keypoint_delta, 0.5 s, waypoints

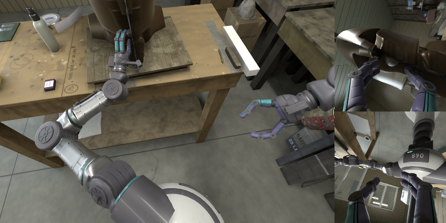R 177 326 169, -77 63 -14, 42 33 -85, 33, tips 0 -23 96, 8 22 97, -8 22 96. L -128 329 474, 15 -45 88, 16 89 43, 40, tips 0 29 96, 8 -22 97, -8 -22 97. Camera 523, 0 85 53, 100 0 0

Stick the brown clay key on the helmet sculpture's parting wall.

R500500500497498504501501496t500500500i500500500m500500500 L463522452499503501498495497t500497500i500497500m500496500
